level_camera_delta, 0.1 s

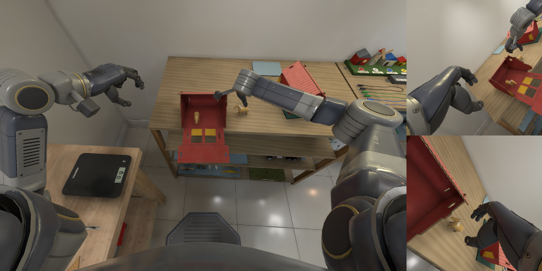R 183 531 523, 37 93 6, -10 -3 99, 48, tips 15 15 125, 24 78 126, 6 78 125, -10 40 66, -21 39 60. L -213 349 366, 19 93 33, -47 38 -80, 48, tips 15 -16 125, 24 -78 126, 7 -79 125, -10 -40 66, -21 -39 60. Base. Head 0 58. Camera 1509, 0 85 53, 100 0 0

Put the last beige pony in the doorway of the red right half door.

R496522518498506493499t500500500i500500500r500500500l500500500 L499500500500500500501t500500500i500500500m500500500l500500500 B500500500 E500500
